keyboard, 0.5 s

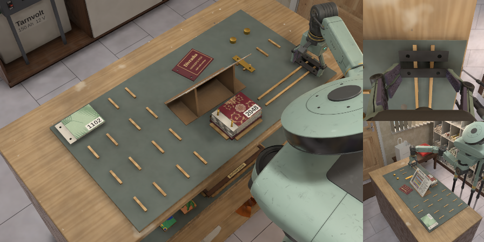R 460 1169 1135, 0 100 1, 66 0 -75, 100. Base. Camera 1198, -1 80 60, 100 1 0

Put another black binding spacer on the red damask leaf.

> a14 r28 s11 x10
